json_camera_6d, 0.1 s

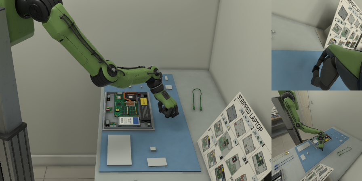R 149 122 1663, -5 84 53, 80 35 -48, 7, tips 18 31 107, 18 61 108, 7 45 64, -10 42 57. Base. Camera 978, 4 -87 -49
{"arm": {"position": [0.149, 0.122, 1.663], "rotation": [0.592, -0.403, 0.698, 0.804, 0.353, -0.479], "gripper": 0.007, "thumb": [0.018, 0.031, 0.107], "index": [0.018, 0.061, 0.108], "middle": [0.007, 0.045, 0.064], "ring": [-0.010, 0.042, 0.057]}, "base": [0.000, 0.000, 0.000]}

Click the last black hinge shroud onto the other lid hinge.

{"arm": {"position": [0.136, 0.128, 1.653], "rotation": [0.747, -0.322, 0.582, 0.663, 0.425, -0.616], "gripper": 0.000, "thumb": [0.018, 0.034, 0.105], "index": [0.019, 0.057, 0.106], "middle": [0.007, 0.045, 0.064], "ring": [-0.010, 0.041, 0.058]}, "base": [0.000, 0.000, -0.001]}
